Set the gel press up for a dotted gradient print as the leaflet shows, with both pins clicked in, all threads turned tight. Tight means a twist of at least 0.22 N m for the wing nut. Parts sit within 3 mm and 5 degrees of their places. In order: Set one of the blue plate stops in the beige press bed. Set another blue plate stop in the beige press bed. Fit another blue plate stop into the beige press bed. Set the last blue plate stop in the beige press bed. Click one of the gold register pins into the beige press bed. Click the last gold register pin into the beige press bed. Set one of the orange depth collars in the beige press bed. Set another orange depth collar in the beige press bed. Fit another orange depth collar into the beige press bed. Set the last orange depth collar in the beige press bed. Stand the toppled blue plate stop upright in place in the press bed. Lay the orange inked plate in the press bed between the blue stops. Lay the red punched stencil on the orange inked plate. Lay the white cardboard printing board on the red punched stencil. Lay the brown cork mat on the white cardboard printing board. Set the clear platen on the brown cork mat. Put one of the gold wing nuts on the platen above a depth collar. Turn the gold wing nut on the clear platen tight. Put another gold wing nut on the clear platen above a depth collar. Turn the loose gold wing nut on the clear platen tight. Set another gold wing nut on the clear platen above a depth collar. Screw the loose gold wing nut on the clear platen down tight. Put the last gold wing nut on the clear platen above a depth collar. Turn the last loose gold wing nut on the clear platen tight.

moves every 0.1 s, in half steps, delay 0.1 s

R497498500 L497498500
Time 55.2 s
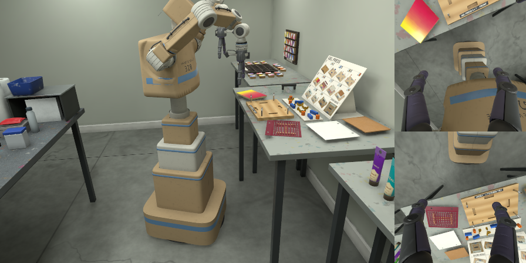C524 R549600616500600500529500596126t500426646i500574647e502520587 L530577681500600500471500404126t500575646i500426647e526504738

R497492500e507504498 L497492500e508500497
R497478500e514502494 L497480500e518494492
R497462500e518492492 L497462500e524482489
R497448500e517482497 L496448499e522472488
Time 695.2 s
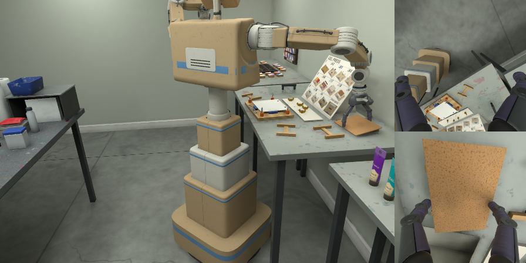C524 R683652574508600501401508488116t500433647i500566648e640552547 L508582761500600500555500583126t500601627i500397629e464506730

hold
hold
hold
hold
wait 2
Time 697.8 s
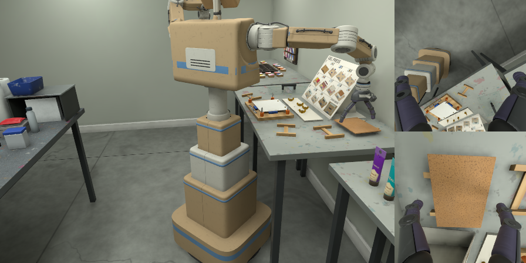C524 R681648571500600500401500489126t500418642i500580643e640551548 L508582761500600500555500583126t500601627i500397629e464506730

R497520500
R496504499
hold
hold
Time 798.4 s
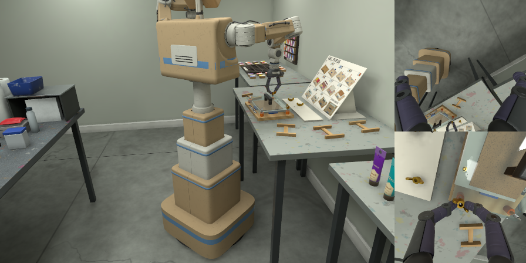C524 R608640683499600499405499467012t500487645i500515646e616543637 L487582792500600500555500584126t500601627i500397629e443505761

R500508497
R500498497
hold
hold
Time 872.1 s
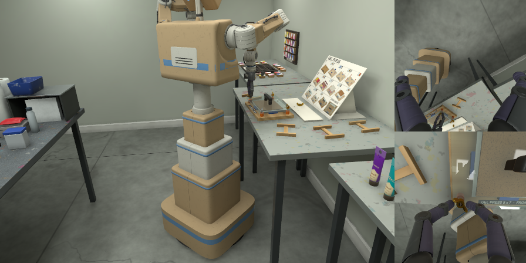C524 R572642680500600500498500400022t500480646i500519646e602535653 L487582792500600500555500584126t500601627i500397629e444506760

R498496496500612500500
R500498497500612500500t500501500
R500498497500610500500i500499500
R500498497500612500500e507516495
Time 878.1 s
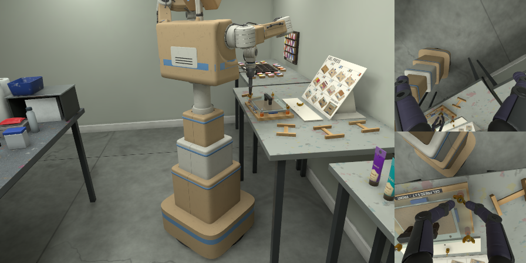C524 R572636680500600500514500599020t500481646i500518646e608543649 L487582792500600500555500584126t500601627i500397629e444506760

R500498497500462500500
R500498497500420500500
R500498497500394500500e497482503
R500498497500386500500
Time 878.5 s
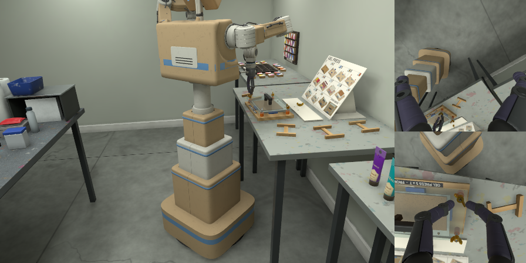C524 R572636680500600500478500597022t500480646i500518647e608542649 L487582792500600500555500584126t500601627i500397629e444506760

R500498497500386500500
R500498497500384500500
R500498497500386500500e492484506
R500496497500386500500
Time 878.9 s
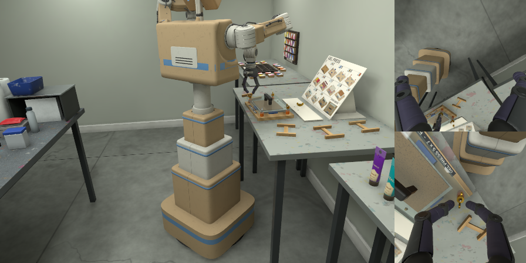C524 R572636680500600500414500551022t500480646i500519647e607539650 L487582792500600500555500584126t500601627i500397629e444506760

R500496497500386500500
R498498496500388500500
R498498496500386500500e493482505
R500498497500384500500
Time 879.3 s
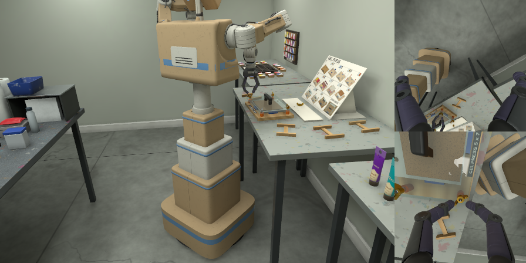C524 R572636680500600500404500473022t500480646i500519647e605536651 L487582792500600500555500584126t500601627i500397629e444506760

R500498497500384500500
R500498497500386500500e490484505
R500498497500384500500
R500498497500388500500
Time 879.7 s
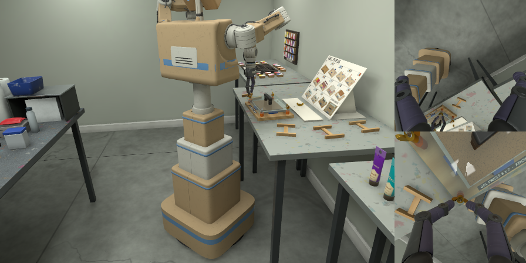C524 R572636680500600500454500411022t500480646i500519647e603532652 L487582792500600500555500584126t500601627i500397629e444506760

R498514496500410500500
R501534496500440500500
R500534497500500500500e511544502
R500514497501564501500e513538495
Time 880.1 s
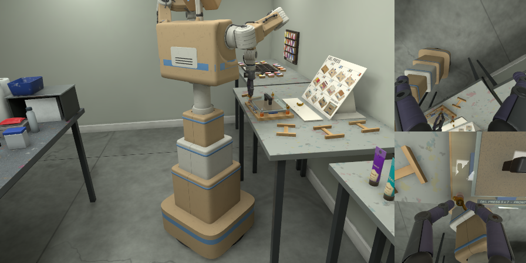C524 R572641680500600499507499400022t500480646i500519647e602533654 L487582792500600500555500584126t500601627i500397629e444506760

R500500494501602501500
R500498497501610499500
R500498497500610500500t500501500
R500498497500612500500
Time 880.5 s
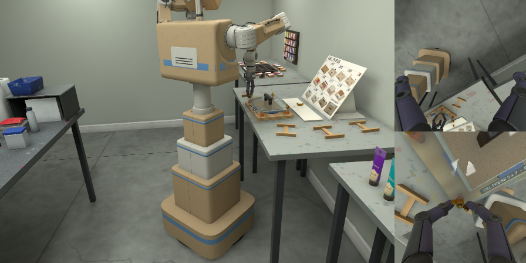C524 R572642680500600500443500418022t500480646i500519647e605539652 L487582792500600500555500584126t500601627i500397629e444506760

R500498497500614500500
R500498497500612500500e503516497
R500498497500612500500
R500498497500612500500t500501500
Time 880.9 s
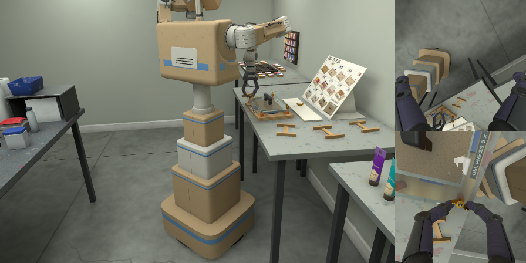C524 R572642680500600500401500484022t500480646i500519647e606543651 L487582792500600500555500584126t500601627i500397629e444507760

R500498497500610500500e504508498
R500498497500610500500i500499500
R500498497500612500500t500501500e503508500
R498498496500610500500
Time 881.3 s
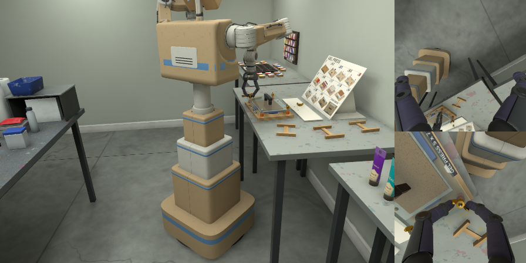C524 R572642680500600500419500559022t500481646i500519647e607545650 L487582792500600500555500584126t500601627i500397629e444506760

R500496497501612499500
R500498497501612499500t500501500
R500498497500612500500e501514499
R500496497500610500500e500502500
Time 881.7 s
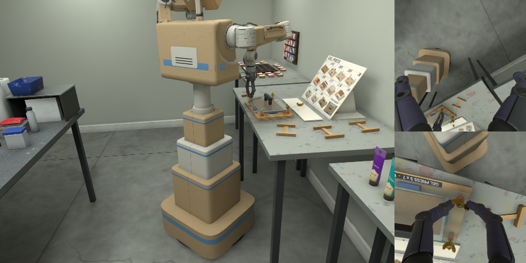C524 R572642680500600500485500599022t500481646i500519647e608548649 L487582792500600500555500584126t500601627i500397629e444506760

R500480497i500498500
R500462497501502501500
R498464496501446501500
R500480497500412500500e499474501
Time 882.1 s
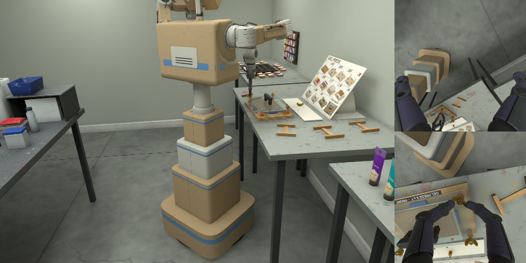C524 R572637680500600500515500599020t500481646i500518647e608546649 L487582792500600500555500584126t500601627i500397629e444506760

R500494497499394499500i500501500e493480507
R500498497500390500500t500499500
R500498497500392500500
R500500497500390500500e496484504
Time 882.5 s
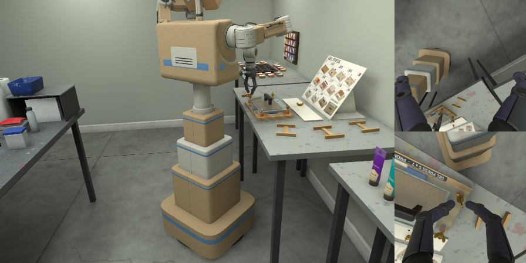C524 R572636680500600500444500583021t500481646i500518647e608542649 L487582792500600500555500584126t500601627i500397629e444506760

R500498497500392500500
R500498497500388500500
R500498497500392500500
R500498497500392500500e493482505
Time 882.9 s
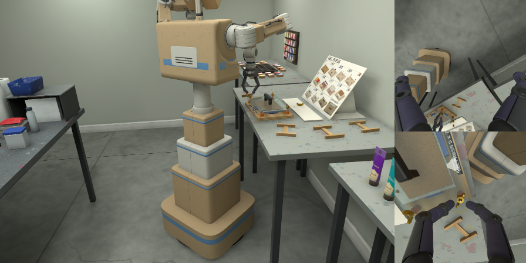C524 R572636680500600500402500520022t500481646i500519647e607539650 L487582792500600500555500584126t500601627i500397629e444506760

R500498497500390500500
R500498497500390500500
R500496497500390500500
R500496497500392500500
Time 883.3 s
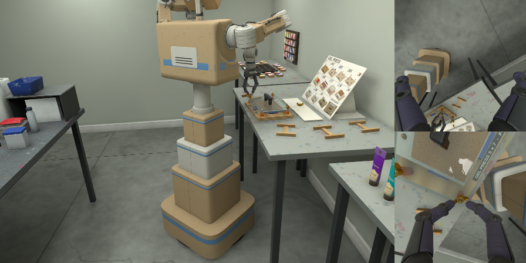C524 R572636680500600500416500446022t500481646i500519647e605536651 L487582792500600500555500584126t500601627i500397629e444506760

R498498496500390500500e489480506
R500500497500394500500
R500516497500414500500
R501536496500440500500
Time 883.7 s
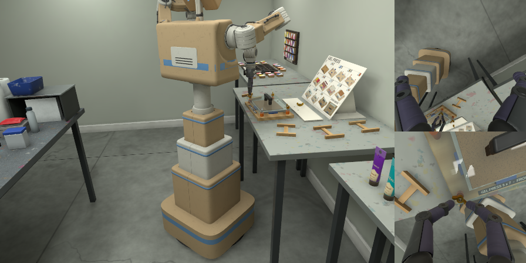C524 R572637680500600500476500403022t500481646i500519647e603532652 L487582792500600500555500584126t500601627i500397629e444506760

R501536496500466500500
hold
R499500499
hold
